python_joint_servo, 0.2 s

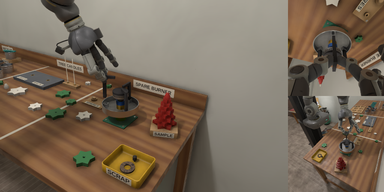R joints -30 5 -26 125 -40 42 -19, 546 -55 980, 31 -31 -90, 81 58 8, 1, tips 0 -15 175, 30 95 176, 0 9 178, -30 95 176. Torso joints 685. Camera 65 -576 1239, 74 52 -43, 59 -80 5
arm.servo_j([-0.520, 0.094, -0.462, 2.187, -0.704, 0.726, -0.333])
arm.gripper.move(0.001)
arm.move_thumb(0.000, -0.015, 0.175)
arm.move_index(0.030, 0.095, 0.176)
arm.move_middle(0.000, 0.009, 0.178)
arm.move_ring(-0.030, 0.095, 0.176)
torso.move(0.685)

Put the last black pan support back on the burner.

arm.servo_j([-0.523, 0.105, -0.464, 2.200, -0.724, 0.699, -0.295])
arm.gripper.move(0.000)
arm.move_thumb(0.000, 0.007, 0.164)
arm.move_middle(0.000, -0.024, 0.158)
